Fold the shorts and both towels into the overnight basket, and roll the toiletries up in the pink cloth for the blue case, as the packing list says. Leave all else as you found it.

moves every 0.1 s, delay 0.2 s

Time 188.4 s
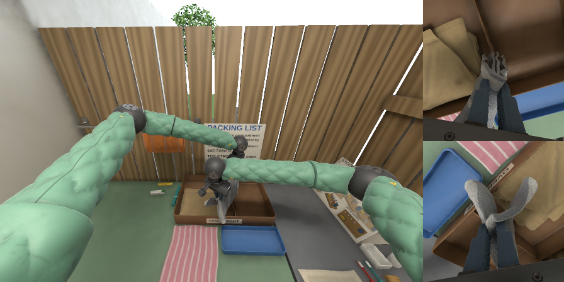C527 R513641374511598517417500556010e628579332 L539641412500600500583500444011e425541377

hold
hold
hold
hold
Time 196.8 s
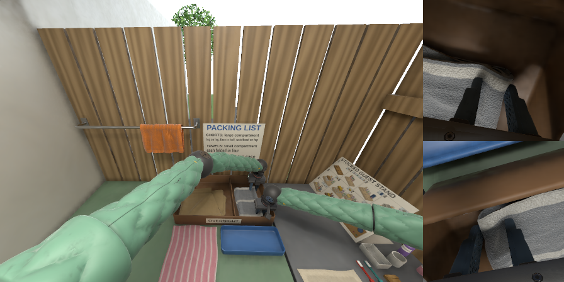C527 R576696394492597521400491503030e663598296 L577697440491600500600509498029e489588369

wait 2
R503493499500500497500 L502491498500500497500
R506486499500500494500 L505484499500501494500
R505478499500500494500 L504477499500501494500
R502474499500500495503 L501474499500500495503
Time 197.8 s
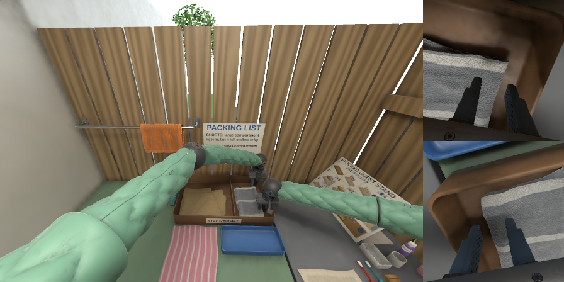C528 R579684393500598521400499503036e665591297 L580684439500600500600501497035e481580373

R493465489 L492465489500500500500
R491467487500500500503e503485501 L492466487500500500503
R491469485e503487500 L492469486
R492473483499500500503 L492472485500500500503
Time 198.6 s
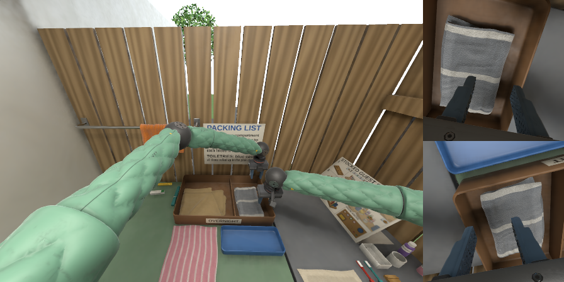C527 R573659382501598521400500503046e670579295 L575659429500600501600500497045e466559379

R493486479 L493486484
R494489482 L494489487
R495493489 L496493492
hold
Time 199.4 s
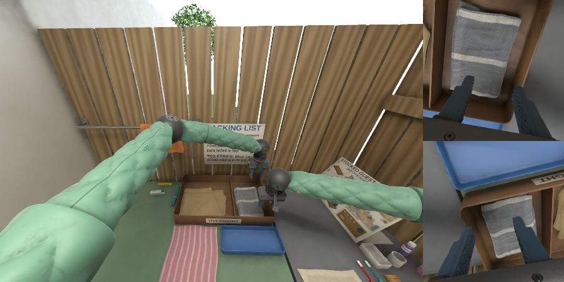C527 R570652371501598521400500503050e673576291 L572652422500600500600500497049e459552380

L497497498
R498498498 L496497498
hold
hold
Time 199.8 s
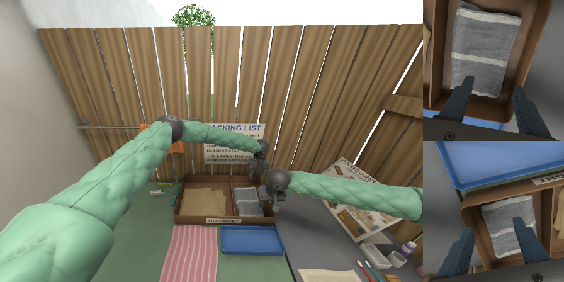C527 R570652371501598521400500503050e673576291 L571651421500600500600500497049e459552380

L499499499
hold
B500500502
B500500512
B500500527
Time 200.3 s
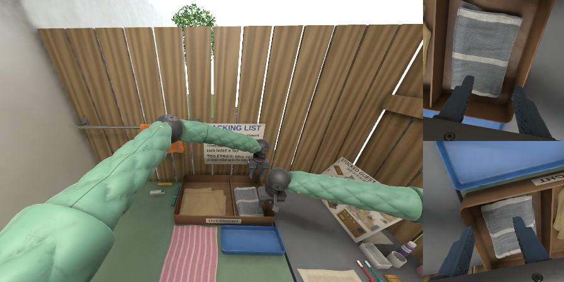C527 R570652371501598521400500503050e673576291 L571652421500600500600500497049e458552380

B499500542
B499500554
B499500565
B500501570
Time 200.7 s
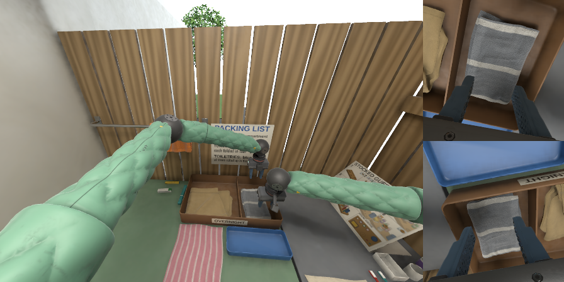C527 R569652371500598521400500503050e672576292 L570652421500600500600500497049e457552380

B500501573
B499501570
B499501566
B499500558
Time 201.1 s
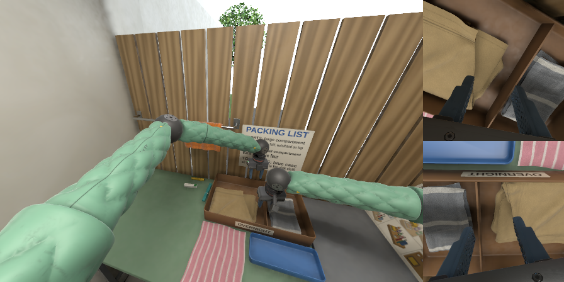C527 R570652371501598521400500503050e673576291 L571651421500600500600500497049e458552379

B499500547
B500501532
B500501516
hold
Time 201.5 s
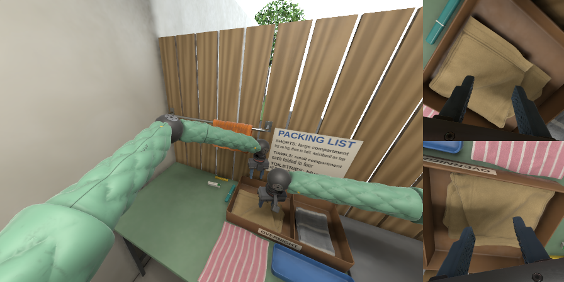C527 R571652371501598521400500503050e674576290 L572651421500600500600500497049e459552379

hold
hold
hold
R497498500
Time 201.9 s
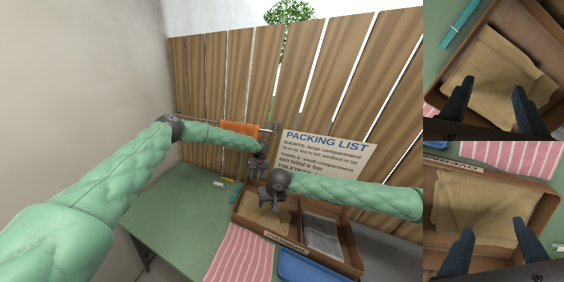C527 R571652371501598521400500503050e673576291 L572651421500600500600500497049e459552379

hold
hold
hold
R500494499500504500500 L490495497501497499500
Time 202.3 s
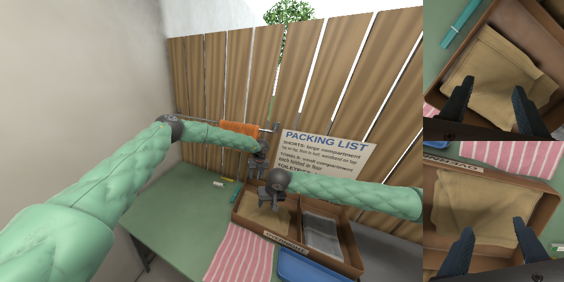C527 R570652371501598521400500503050e673576291 L571651421500600500600500497049e458552380

R500490499500508500500 L480492496502494499500
R500487499500510500500 L473489497502493498500
R499486499499511500503 L472488496502492498503
R500484500499512501500 L471487496502491498500
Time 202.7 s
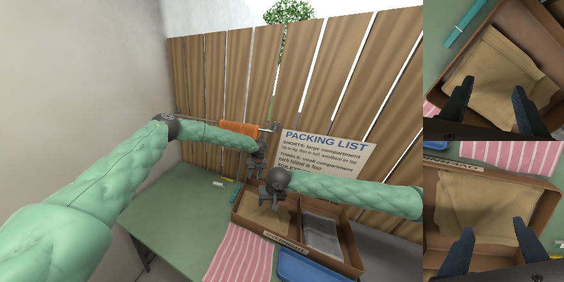C527 R570650371502598521400500508050e672575291 L567650421501600501600499501049e453550380

R501484501499513501500 L472486496502491498500
R502482501499514501500 L471484497502491498500
R502480501499514500500 L470483498503490498500e476491498
R502479502500515500500 L470481500503489498500e474488496
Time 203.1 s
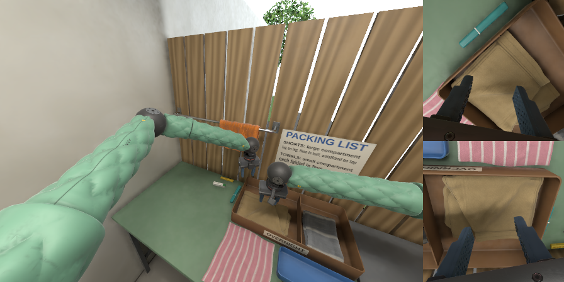C527 R572644372504598519403499526053e673574292 L556645419504600505599496514052e440545380

R501478502500516500500 L470479501503489497500e475490496
R501476502499516501503 L472478503502489497503
R500473504500517503500 L473476506502488497500
R499472506501517504500 L474473508501489497500
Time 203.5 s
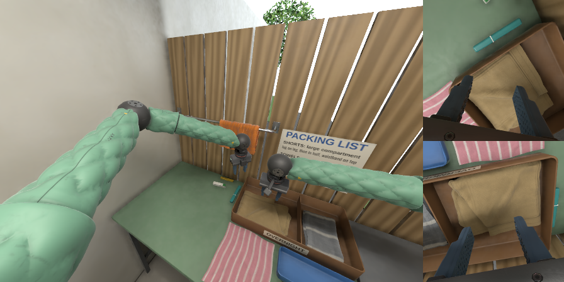C527 R573636373507598517412499547053e673571293 L544638419506599510595491529052e426538378

R496471508501517505500 L475470508500490496500
R493468511501517506500 L475466509500489496500
R491465513502518506500e492490512 L473463510501489496500e478489492
R489463516502518506500 L474462509500489496500e481489492
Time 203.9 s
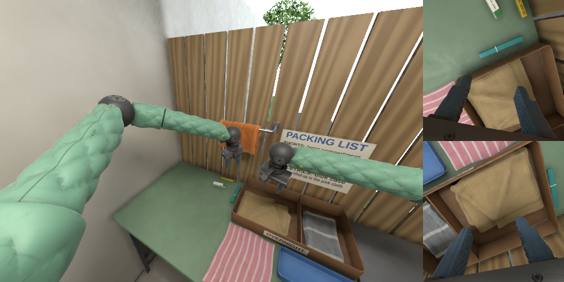C527 R573625375506599516426494567056e673568294 L533627423509599513589486543055e414533374

R487462518502518506503 L476459509500489495503e480490491
R485461520502519506500 L477458509500489495500
R486462521502518506500 L478458509500489496500
R486461523502518506500 L480458509500489496500
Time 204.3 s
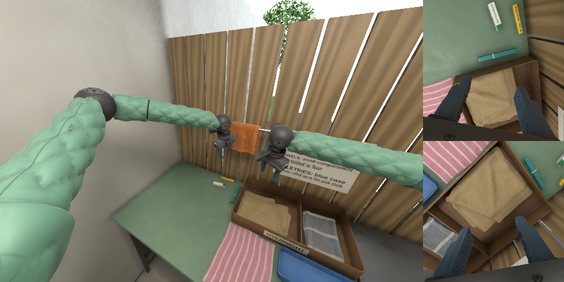C527 R569609383501599517448486584056e670562298 L523611427514598515579480558055e402526369

R488463523502518506500 L483460507501489496500
R488463523503518506500 L486461506501489496500e492491494
R490464522503518506500 L488462506500490496500e495491495
R490462523504517507500 L491461509500492496500e499492497
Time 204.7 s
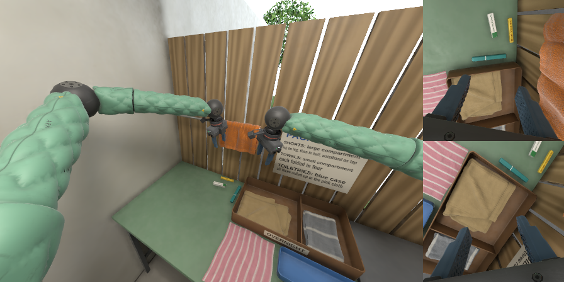C527 R563594392497598520474480594059e664557305 L515594431517597518567475570058e393521364

R490461524505517507500 L494460511501494496500e503494499
R491461526506516507500 L499460514501495496500e509494502
R492462527506515507500 L501463516501495497500e513495504
R494467527505514507500 L504467518501495497500e516496506
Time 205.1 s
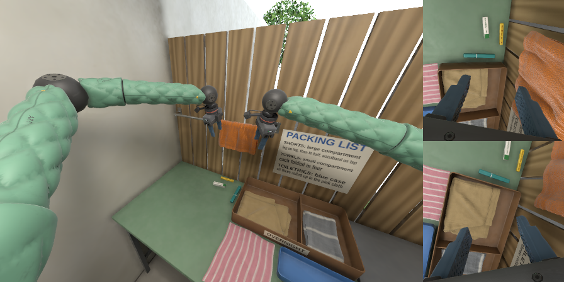C527 R559578403494596526501474597059e659551311 L511578435521596521557471577058e389515360

R497472527505514506500 L505471519501495497500e519498508
R500479526505514506500 L507479519500496497500e521500509
R503485526505513506500 L509486518500496497500
R507493526504509504500 L512493519
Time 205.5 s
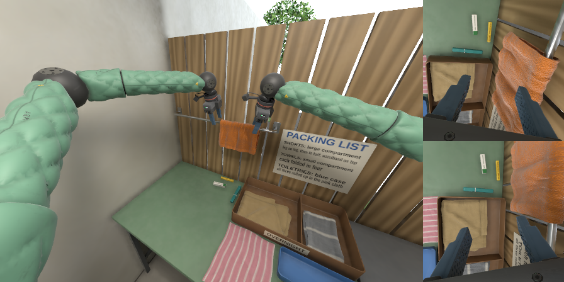C527 R556565415491593534525469592059e653546316 L511565444524594524549467581058e392512360

R511497526502506502500 L513497520501499499500
R513500527501505501500 L514500521
R514501528501504501500 L514500523
R514502528502503501500 L515502523
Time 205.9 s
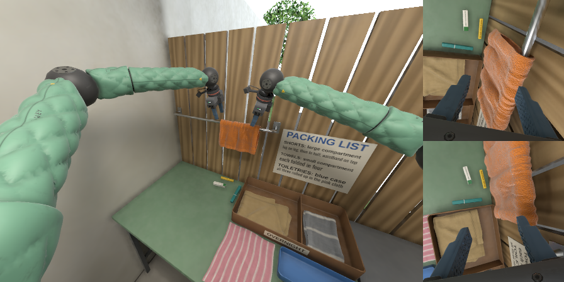C527 R558561427491591540540467585059e649546319 L516561453526594524545466583058e399512363

R514502524502503501500 L513502520
R509500514501502501500 L509501511
L503499502
hold
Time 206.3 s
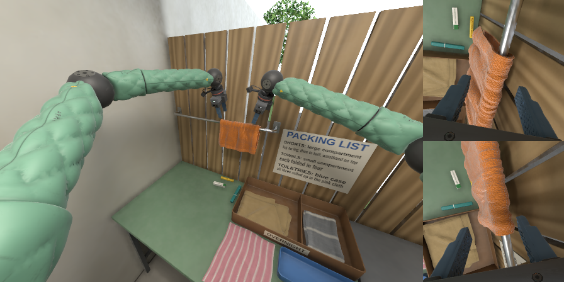C528 R564563439492591542545466583059e646546321 L521562463526594524545466582058e408514367

hold
R500498498
hold
R501501501 L502500501
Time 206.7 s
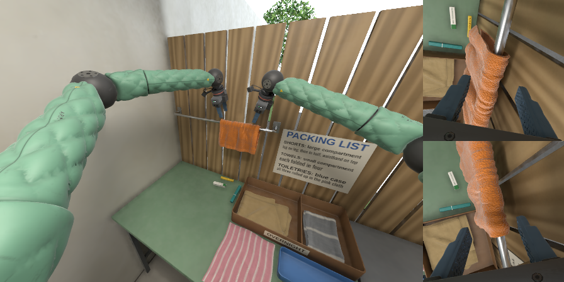C528 R564562440492590542545466582059e646546321 L522562463526593525545466582058e409514367

L502500501
R501499499
hold
hold
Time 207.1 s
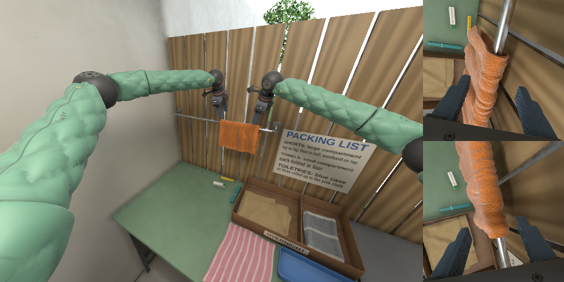C528 R564563441492590542545466582059e645547322 L522563464526593525545466582058e410515367

hold
R502503499 L501503500
R504509501 L502509502e516509508
R506513502 L502513504
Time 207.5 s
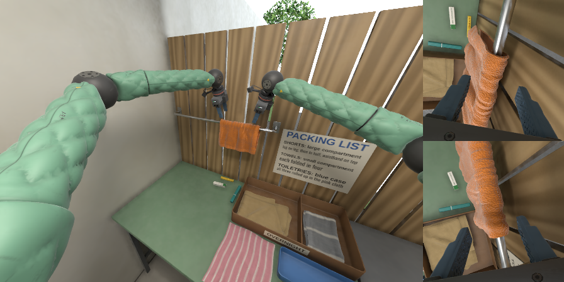C528 R564563441492590542545466582059e645547321 L522563464526593525545466582058e410514367

R507515502 L502513504
R506516502 L502516504
R505517502 L503517504
R504517502 L503517503
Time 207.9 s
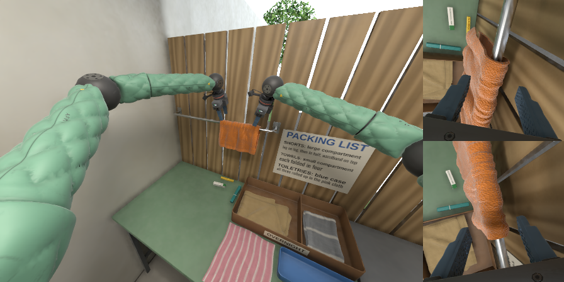C528 R566569442492590542545466582059e646550321 L523569466526593525545466582058e411516368

R504518503 L503517503
R503516503 L503516503
R503515503 L502516503
R503513503 L502513502
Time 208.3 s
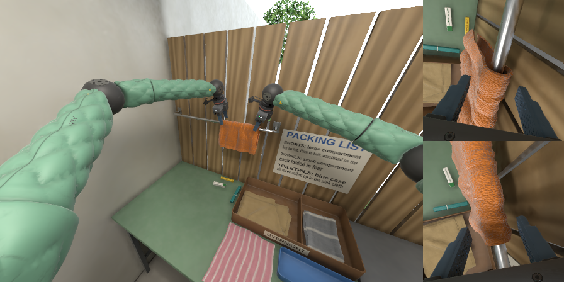C528 R568577444492590542545466582059e647554321 L524577468526593525545466582058e412520370

R502511502 L502510501
L502505500
R500500498
hold
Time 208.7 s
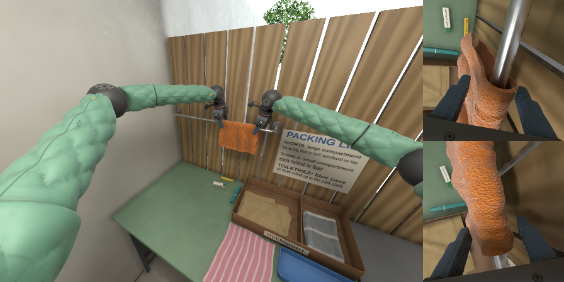C528 R569583446492590542545466582059e647557321 L524583470526593525545466582058e414524371

hold
hold
hold
L500498498
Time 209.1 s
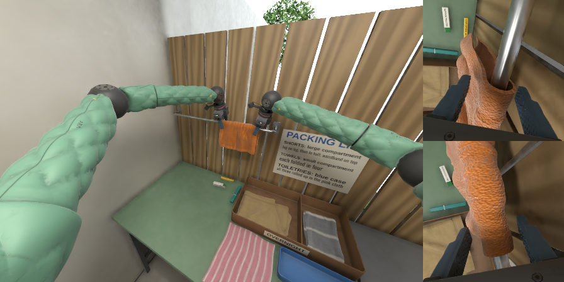C528 R569583446492590542545466582059e647557321 L525584470526593525545466582058e414524371

R500498498
L500497498
hold
hold
hold
